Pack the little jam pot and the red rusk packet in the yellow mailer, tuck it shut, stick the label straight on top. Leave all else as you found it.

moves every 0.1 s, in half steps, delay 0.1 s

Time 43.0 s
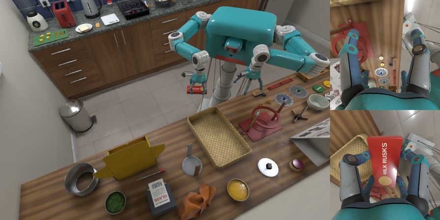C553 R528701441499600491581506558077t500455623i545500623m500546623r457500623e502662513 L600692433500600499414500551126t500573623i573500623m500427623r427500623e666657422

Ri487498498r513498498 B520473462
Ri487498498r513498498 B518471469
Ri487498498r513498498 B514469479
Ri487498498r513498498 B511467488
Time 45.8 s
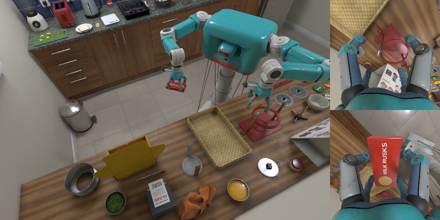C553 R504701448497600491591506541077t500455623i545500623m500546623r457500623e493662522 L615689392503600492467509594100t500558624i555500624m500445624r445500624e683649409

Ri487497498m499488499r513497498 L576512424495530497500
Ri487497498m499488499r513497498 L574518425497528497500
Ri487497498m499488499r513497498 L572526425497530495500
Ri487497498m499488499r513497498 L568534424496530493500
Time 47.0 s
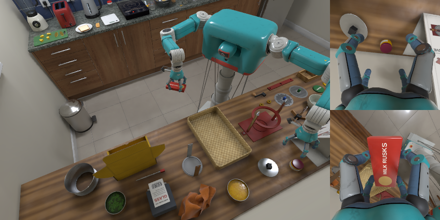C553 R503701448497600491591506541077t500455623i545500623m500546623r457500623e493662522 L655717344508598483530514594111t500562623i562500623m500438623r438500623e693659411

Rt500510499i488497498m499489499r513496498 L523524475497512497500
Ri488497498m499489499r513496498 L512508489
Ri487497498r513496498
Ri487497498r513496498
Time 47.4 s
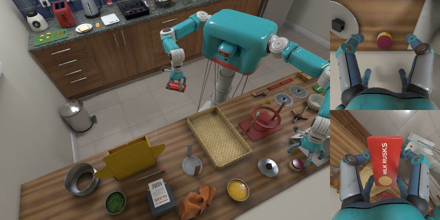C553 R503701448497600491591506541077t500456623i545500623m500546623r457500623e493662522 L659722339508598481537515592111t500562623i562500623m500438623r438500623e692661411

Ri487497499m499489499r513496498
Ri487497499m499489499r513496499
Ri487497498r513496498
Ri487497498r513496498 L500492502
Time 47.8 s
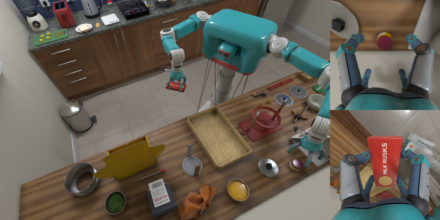C553 R503701448497600491591506541077t500456623i545500623m500546623r457500623e493662522 L659722339508598481537515592111t500562623i562500623m500438623r438500623e692661411

Ri487497498r513496498
Ri487496499r513496498
Ri487496499r513496498
Ri487496499r513496498
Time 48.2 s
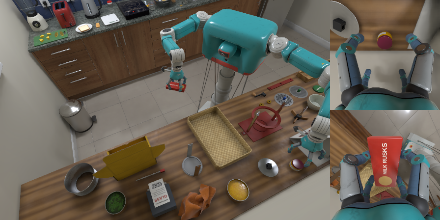C553 R503701448497600491591506541077t500456623i545500623m500546623r457500623e493662522 L658721339508598481537515592111t500562623i562500623m500438623r438500623e692661411

Ri487496498r513496498 L500500502t500495500i495500500m500505500r505500500
Ri487496498r513496498 L503516497t500494500
Ri487496498r513496498 L507534492i495500500m500505500r505500500
Ri487496498r513496498 L508548488i495500500m500505500r505500500
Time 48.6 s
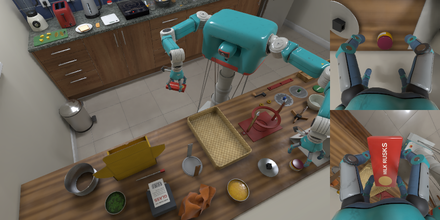C553 R503701448497600491591506541077t500456623i545500623m500546623r457500623e493662522 L659724338508598481537515592103t500558623i559500623m500441623r441500623e691663410

Ri487496498r513496498 L508554488i496500500m500504500r504500500
Ri487496498r513496498 L507546492t500499500
Ri487496498r513496498 L505530497t500498499i498500500m500502500r502500500
Ri487496498r513496498 L504514499t500499500i495500501m500505501r505500501
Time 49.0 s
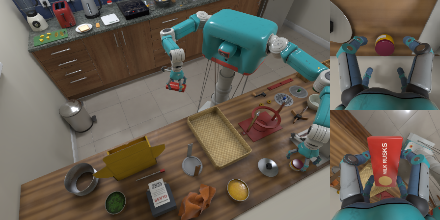C553 R503701448497600491591506541077t500456623i545500623m500546623r457500623e493662522 L660735336508598481537515592097t500555623i555500623m500445623r446500623e688668409

Ri487496498r513496498 Lt500490500i482500499m500518499r518500499
Ri487496498r513496498 Lt500498500i495500500m500505500r505500500
Ri487496498r513496498 Lt500501500i504500500m500496500r496500500
Ri487496498r513496498 Lt500504500
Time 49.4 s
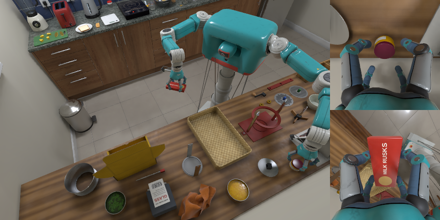C553 R503701448497600491591506541077t500456623i545500623m500546623r457500623e493662522 L660736336508598481537515592082t500550623i545500623m500455623r455500623e688668409

Ri487496498r513496498
Ri487496498r513496498 L500498500
Ri487496498r513496498 L500506500
Ri487496498r513496498 L502514498
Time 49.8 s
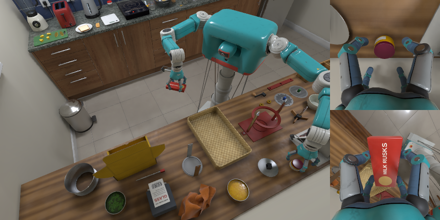C553 R503701448497600491591506541077t500456623i545500623m500546623r457500623e493662522 L660736336508598481537515592094t500554623i553500623m500447623r447500623e688669409

Ri487496498r513496498 L503524495
Ri487496498r513496498 L503530493
Ri487496498r513496498 L503532495
Ri487496498r513496498 L503528495
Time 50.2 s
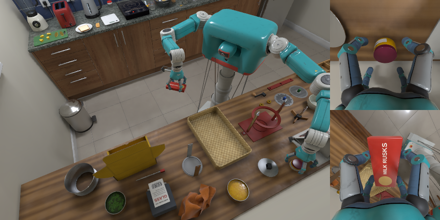C553 R503701448497600491591506541077t500456623i545500623m500546623r457500623e493662522 L660743334508598481537515592094t500554623i553500623m500447623r447500623e685673408

Ri487496498r513496498 L503522497
Ri487496498r513496498 L502514498
Ri487496498r513496498
Ri487496498r513496498
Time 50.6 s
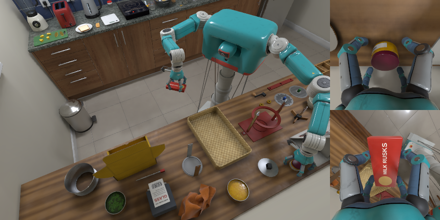C553 R503701448497600491591506541077t500456623i545500623m500546623r457500623e493662522 L660747333508598481537515592094t500554623i553500623m500447623r447500623e683675408

Ri487496498r513496498
Ri487496498r513496498
Ri487496498r513496498
Ri487496498r513496498
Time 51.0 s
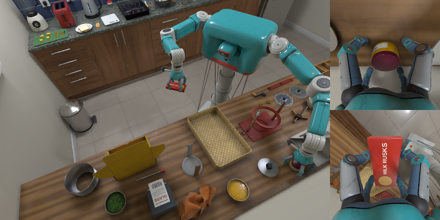C553 R503701448497600491591506541077t500456623i545500623m500546623r457500623e493662522 L660747333508598481537515592094t500554623i553500623m500447623r447500623e683675408

Ri487496498r513496498 L502500500
Ri487496498r513496498
Ri487496498r513496498
Ri487496498r513496498 L502500502500500498500
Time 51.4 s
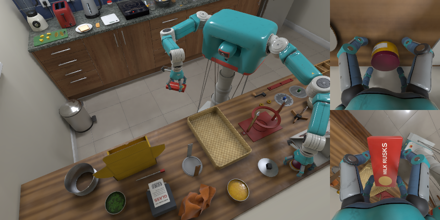C553 R503701448497600491591506541077t500456623i545500623m500546623r457500623e493662522 L661747333508598481537515592094t500554623i554500623m500447623r447500623e683675408

Ri487496498r513496498
Ri487496498r513496498 Lt500498500
Ri487496498r513496498 Lt500493500i495500500m500504500r504500500
Ri487496498r513496498 Lt500494500
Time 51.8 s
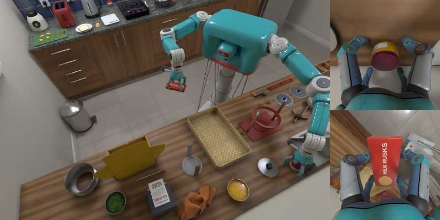C553 R503701448497600491591506541077t500456623i545500623m500546623r457500623e493662522 L661747333508598481537515592093t500553623i554500623m500447623r447500623e683675408

Ri487496498r513496498 Lt500496500m500504500r504500500
Ri487496498r513496498 Li495500500m500504500r504500500
Ri487496498r513496498 Li494500500m500504500r504500500
Ri487496498r513496498 Lt500504500m500505500r505500500
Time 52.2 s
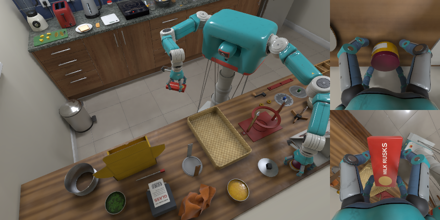C553 R503701448497600491591506541077t500456623i545500623m500546623r457500623e493662522 L661747333508598481537515592083t500548623i550500623m500452623r452500623e683675408

Ri487496498r513496498 Li494500501m500505500r505500500
Ri487496498r513496498 Li494500501m500505500r505500500
Ri487496498r513496498 Lm500505500r505500500
Ri487496498r513496498 Li495500500m500505500r505500500
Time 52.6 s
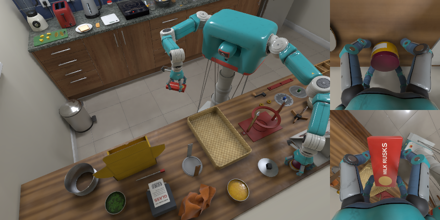C553 R503701448497600491591506541077t500456623i545500623m500546623r457500623e493662522 L661747333508598481537514592081t500551623i545500623m500456623r456500623e683675408

Ri487496498r513496498 Li495500500m500505500r505500500
Ri487496498r513496498 Li495500500m500505500r505500500
Ri487496498r513496498 Li495500500m500505500r505500500
Ri487496498r513496498 Li495500500m500505500r505500500
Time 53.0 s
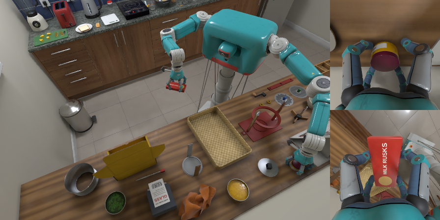C553 R503701448497600491591506541077t500456623i545500623m500546623r457500623e493662522 L661747333509598481537514592076t500551623i540500623m500462623r462500623e683675408

Ri487496498r513496498 Li495500500m500505500r505500500
Ri487496498r513496498 Li494500500m500506500r506500500
Ri487496498r513496498 Li494500500m500506500r506500500
Ri487496498r513496498 Li494500500m500506500r506500500
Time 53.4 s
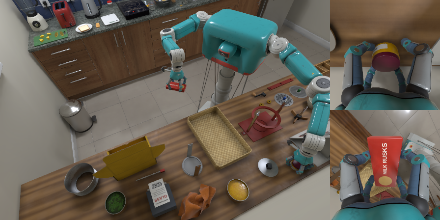C553 R503701448497600491591506541077t500456623i545500623m500546623r457500623e493662522 L661747333509598481537514592070t500551623i535500624m500468623r468500624e683675408

Ri487496498r513496498 Li499500500m500506500r501500500
Ri487496498r513496498 Lm500506500
Ri487496498r513496498 Li500500499m500506500
Ri487496498r513496498 Lt500494500i491500498m500506498r509500498
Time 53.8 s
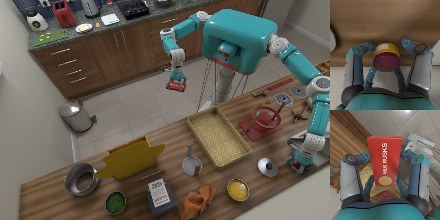C553 R503701448497600491591506541077t500456623i545500623m500546623r457500623e493662522 L661747333509598481537514592065t500552623i535500624m500474624r468500624e683675408

Ri487496498r513496498 Lt500488499i483500495m500513494r516500494
Ri487496498r513496498 Lt500483498i477500492m500518491r523500491
Ri487496498r513496498
Ri487496498r513496498
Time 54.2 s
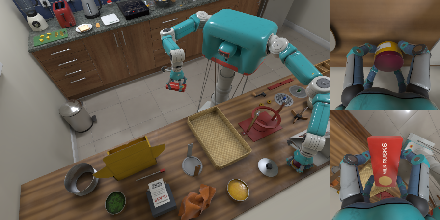C553 R503701447497600491591506541077t500456623i545500623m500546623r457500623e493662522 L661748333509598481537514592051t500543623i531500623m500479621r471500623e683675408

Ri487496498r513496498
Ri487495498r513496498
Ri487495498r513496498
Ri487495499m500490499r513496499 Lm500514494
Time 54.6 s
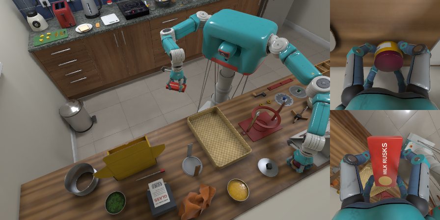C553 R504701447497600491591506541077t500456623i545500623m500546623r457500623e493662522 L661748333509598481537514592051t500543623i531500623m500479621r471500623e683675408

Ri487495499r513496499
R500498508500506500500i487495498r513496498 L498488502
R497500515500514500500i487495499r513496498 L497474507
R495500524502522498500i487495499r513496498 L496448511
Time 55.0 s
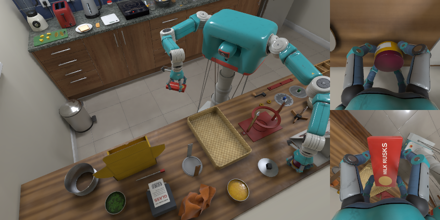C553 R503701448497600492592506538077t500456623i545500623m500547623r457500624e492662523 L660746333509598481537514592051t500543623i531500623m500479621r471500623e684674408

R495500532502530498500i487495499r512496498 L495422515
R491502535502534500500i487495499r512496498 L492402518
R491504537502534500500i487495498r512496498 L486392521500498500500
R491504535500534498500i487495498r512496498 L474396522500496500500
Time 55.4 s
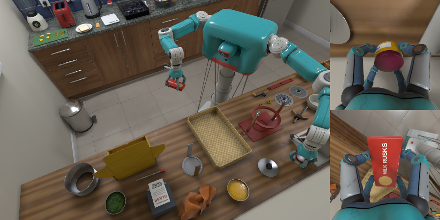C553 R501702455496600494599505516077t500456623i545500623m500547623r457500623e488664528 L659729337509598481537515592051t500543623i531500623m500479621r471500623e690663410

R491504535500536498500i487495498r512496498 L457404519500494502500
R491504535502536500500i487495498r512496498 L443410518500492502500
R491502535502536500500i487495498r512496498 L432414519500492500500
R493504534502536500500i487495498r512496498 L425422524502492500500
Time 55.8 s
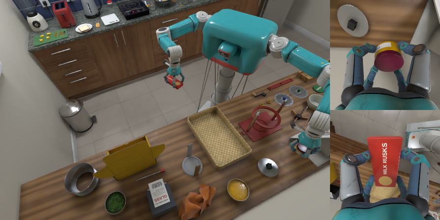C553 R499704462495600495599504489077t500456623i545500623m500547623r457500623e485666534 L649709341509598481532515593051t500543623i531500623m500479621r471500623e686657409

R491504535502534498500i487495498r512496498 L420434536502492500500
R491504535502534498500i487495498r512496498 L418446546500492500500
R491502537502536500500i487495498r512496498 L418458556500492500500
R491502537500536502500i487495498r512496498e486492530 L418468565500492500500e468486493
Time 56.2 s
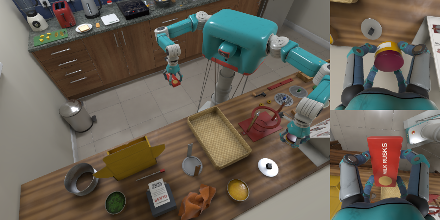C553 R497706470495600498592503460077t500456623i545500623m500547623r457500623e482668540 L629695351511598482526515596051t500543623i531500623m500479621r471500623e678654406

R493504534500534502500i487495498r512496498e485480534 L417476569500494500500
R491504535500534500500i487495498r512496498e486486532 L419482572500494500500
R491504535502536500500i487495498r512496498e488498531 L420488574500492500500
R491504535502536500500i487495498r512496498e490498529 L422490574500492500500
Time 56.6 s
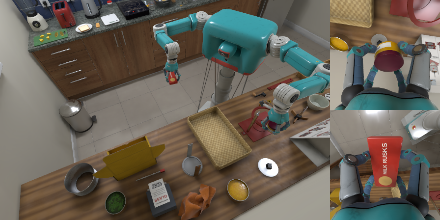C553 R495707478494600500578504437077t500456623i545500623m500547623r457500623e479665547 L611692367512598482520515597051t500543623i531500623m500479621r471500623e670653404

R493502534500536500500i487495498r512496498e490500529 L422494576500492500500e450490494
R493504536500534502500i487495499r512496499 L425498578500492500500e444478498
R491502535500534502500i487495499r512496499 L423496580502492502500e441474500
R491504535500536502500i487495498r512496498 L425498579502492502500e435484502
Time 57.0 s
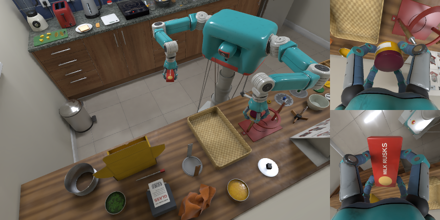C553 R493708484493600501561505421077t500456623i545500623m500547623r457500623e477665554 L596691381513598483515515598051t500543623i531500623m500479621r471500623e658649404

R493504534500536502500i487495498r512496498 L425500579500492500500e434482506
R491502535500534502500i487495498r512496498 L427504581500492500500e430484509
R491502535500534502500i487495498r512496498 L430504583500492500500e429492511
R495502532500530502500i487495498r512496498 L432506584500492500500e425500514
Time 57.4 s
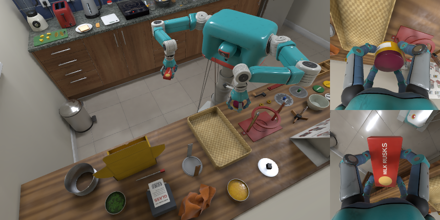C553 R491710492493600503537506407077t500456623i545500623m500547623r457500623e476665560 L579693399514598484509515599051t500543623i531500623m500479621r471500623e642646406

R495502524500524502500i487495498r512496498 L434508584500492500500e425492520
R497500515500514500500i487495498r512496498 L437510587500492502500e428484526
Ri487495498r512496498 L439514589500494502500e427490530
Ri487495498r512496498 L444518590500494500500
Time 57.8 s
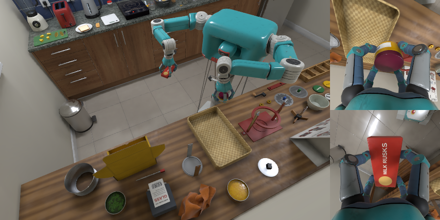C553 R490711496493600504523506403077t500456623i545500623m500547623r457500623e475665563 L563696420515598485503515599051t500543623i531500623m500479621r471500623e626644411

R502496500500500500500i487495498r512496498 L446520589500492500500
Ri487495499r512496499 L446522591500492500500
Ri487495499r512496499 L448522593500492500500
Ri487495498r512496498 L456520583500494500500
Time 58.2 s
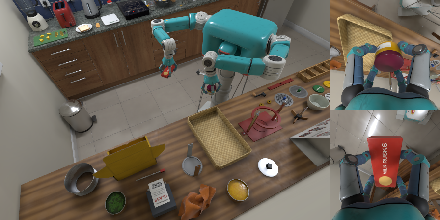C553 R490711496493600504523506403077t500456623i545500623m500547623r457500623e475666563 L552701437516598486498515599051t500543623i531500623m500479621r471500623e609647420

Ri486495498r512496498 L468514560500496502500
Ri486495498r512496498 L481508537500496502500m500513495r521499492
Ri487495498r512496498
Ri487495498r512496498
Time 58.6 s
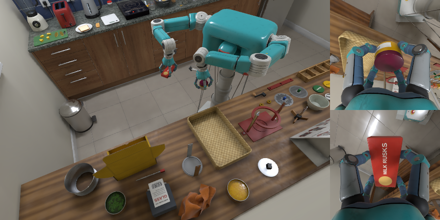C553 R490711496493600504523506403077t500456623i545500623m500547623r457500623e475666563 L546704449516598486494515599051t500543623i531500623m500479622r471500623e603648426

Ri487495498r512496498
Ri487495498r512496498
Ri487495498r512496498 B502500496
Ri487495498r512496498 B507500486
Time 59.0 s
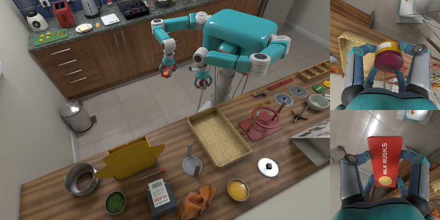C553 R490711496493600504523506403077t500456623i545500623m500547623r457500623e475666563 L546704449516598486494515599051t500543623i531500623m500479622r471500623e603648425

Ri487495498r512496498 B514499472
R498498502i487495498r512496498 L498498502 B521498459
R495500503i487495499r512496499 B527497451
Ri487495499r512496499 L496498501 B532495446
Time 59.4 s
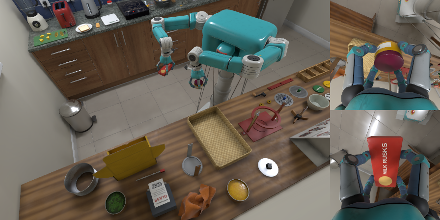C553 R480711506493600505509506401077t500456623i545500623m500547623r457500623e475666575 L530704452514598484508515599051t500543623i531500623m500479622r471500623e583648420

Ri486495498r512496498 B536493443
Ri486495498r512496498 B537491447
R500498500i486495498r512496498 B536489450
Ri486495498r512496498 B534487453
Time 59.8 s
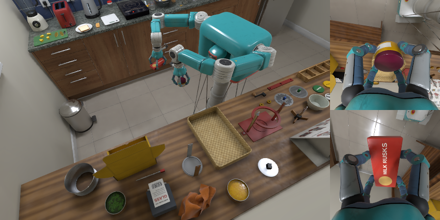C553 R468711522495600507489506401077t500456623i545500623m500547623r457500623e477666592 L505704459511598482528515595051t500543623i531500623m500479622r471500623e546648417

Ri486495498r512496498 B531485460
Ri486495498r512496498 B527483469
Ri486495498r512496498 B521481479
R502496500i486495498r512496498 B514480492
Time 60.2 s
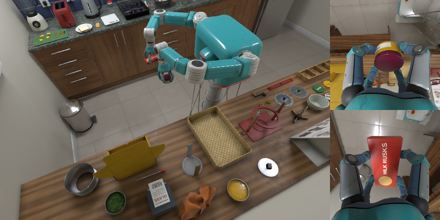C553 R458711537496600507471506404077t500456623i545500623m500547623r457500623e480666603 L483704468507598480544515588051t500543623i531500623m500479622r471500623e519648420

Ri486495498r512496498 B507478507
R506494499i486495498r512496498 L508494500 B504477517
Ri486495498r512496498 L505496497 B506478509
Ri486495498r512496498 B512479505
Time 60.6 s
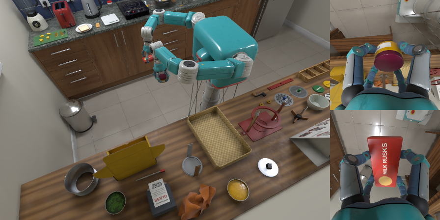C553 R456710537496600508470506405077t500456623i545500623m500547623r457500623e477666602 L480704468507598480546515588051t500543623i531500623m500479622r471500623e516648419

Ri486495498r512496498 B520479509
Ri486495498r512496498 B528479517
Ri486495498r512496498 B534479521
Ri486495498r512496498 L502496500 B539480523
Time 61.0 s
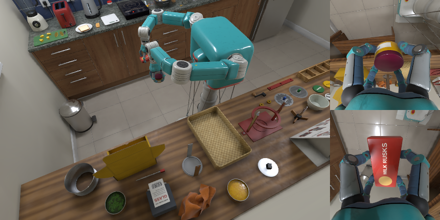C553 R448711537496600508467506406077t500456623i545500623m500547623r457500623e469666601 L470704467506598480548515587051t500543623i531500623m500479622r471500623e504648417

Ri486495498r512496498 B545480523
Ri486495498r512496498 B552481524
Ri486495498r512496498 B556482524
Ri486495498r512496498 B560484524
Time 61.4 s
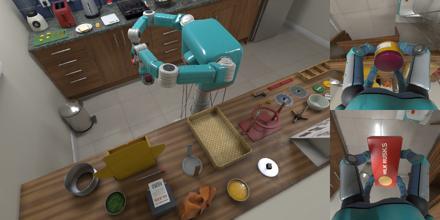C553 R425711531496600508467506406077t500456623i545500623m500547623r457500623e449666596 L448704461506598480548515587051t500543623i531500623m500479622r471500623e484648411

Ri486495499m501489499r512496499 B564485525
Ri486495499m501489499r512496499 B568486525
Ri486495498r512496498 B570487526
Ri486495498m501490499r512496498 B572489526
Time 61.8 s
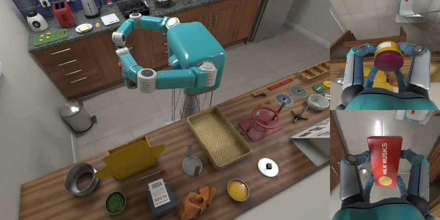C553 R398711523496600508467506406077t500456623i545500623m500547623r457500623e422666588 L421704453506598480548515587051t500543623i531500623m500479622r471500623e457648403

Rt500509499i486495498m501490499r512496498 B574490526
R502496500i486495498m501489499r512496499 B574492527
Ri486495498m501489499r512496499 B573493527
Ri486495498m501489499r512496499 L504496499i479499493r521499492 B573495528
